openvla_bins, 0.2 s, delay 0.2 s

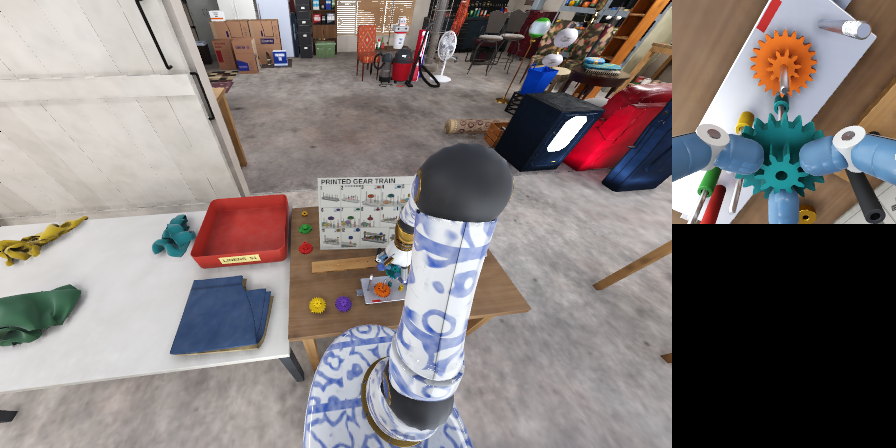R 197 157 758, 0 67 74, -17 -73 66, 24, tips 0 -22 131, 16 9 132, -17 10 132. Base. Camera 780, 0 -68 -73

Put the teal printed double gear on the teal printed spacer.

128 131 131 128 128 128 16 128 128 128 128 128 128 128 128 128 128 128 128
